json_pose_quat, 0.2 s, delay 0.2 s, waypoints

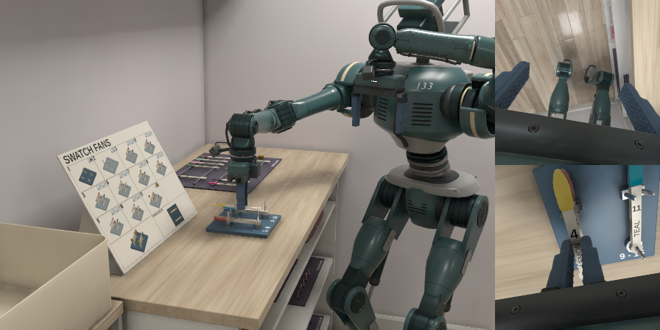R 627 -168 877, 1 -1 -100, -89 -46 0, 11. L 459 122 1107, 0 0 -100, 0 -100 0, 110. Base. Camera 1706 894 1399, -69 -67 -26, -70 72 0
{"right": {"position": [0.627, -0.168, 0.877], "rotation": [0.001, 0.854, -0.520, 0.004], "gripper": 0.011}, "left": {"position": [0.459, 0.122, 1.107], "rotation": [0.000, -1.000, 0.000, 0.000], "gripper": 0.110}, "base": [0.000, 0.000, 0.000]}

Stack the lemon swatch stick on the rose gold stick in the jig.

{"right": {"position": [0.627, -0.168, 0.875], "rotation": [0.002, 0.854, -0.520, 0.000], "gripper": 0.000}, "base": [0.000, 0.000, 0.001]}
